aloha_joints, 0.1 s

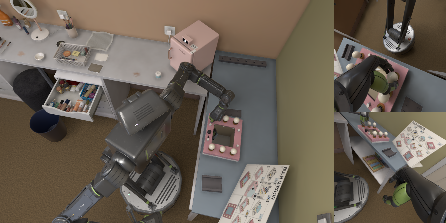R joints -40 57 21 135 86 -61 -24, 236 -243 120, -18 20 -96, 65 76 3, 26, tips 15 18 124, 15 75 126, 6 43 74, -10 40 66, -21 39 59. L joints -39 63 30 112 82 -90 -96, 239 468 84, 7 36 -93, 20 91 37, 32, tips 20 -23 124, 24 -70 125, 5 -70 125, -10 -43 56, -22 -42 51. Torso joints 444. Base. Camera 367 -319 1441, -27 41 -87, 84 54 0
[-0.673, 1.096, 0.525, 1.953, 1.424, -1.563, -1.673, 0.34, 0.020, -0.023, 0.124, 0.024, -0.070, 0.125, 0.005, -0.070, 0.125, -0.010, -0.043, 0.056, -0.022, -0.042, 0.051, -0.706, 0.994, 0.369, 2.357, 1.496, -1.072, -0.427, 0.28, 0.015, 0.018, 0.124, 0.015, 0.075, 0.126, 0.006, 0.043, 0.074, -0.010, 0.040, 0.066, -0.021, 0.039, 0.059, 0.444, 0.000, 0.000, 0.000]

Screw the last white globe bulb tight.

[-0.673, 1.098, 0.525, 1.953, 1.424, -1.564, -1.675, 0.49, 0.017, -0.015, 0.124, 0.024, -0.077, 0.125, 0.006, -0.078, 0.125, -0.010, -0.040, 0.059, -0.021, -0.039, 0.054, -0.706, 0.994, 0.369, 2.357, 1.496, -1.072, -0.427, 0.27, 0.015, 0.018, 0.124, 0.015, 0.075, 0.126, 0.006, 0.043, 0.074, -0.010, 0.040, 0.066, -0.022, 0.039, 0.059, 0.444, 0.000, 0.000, 0.000]
